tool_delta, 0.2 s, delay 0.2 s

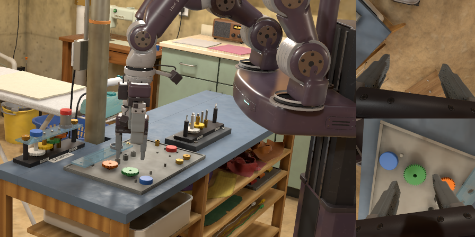R -92 632 1686, 1 100 0, -100 1 1, 63. L -64 437 1323, 0 100 0, 13 0 -99, 94. Base. Camera 712, 2 29 96, 100 -8 0

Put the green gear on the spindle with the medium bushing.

R500498534500500500500 L500500500 B500500500
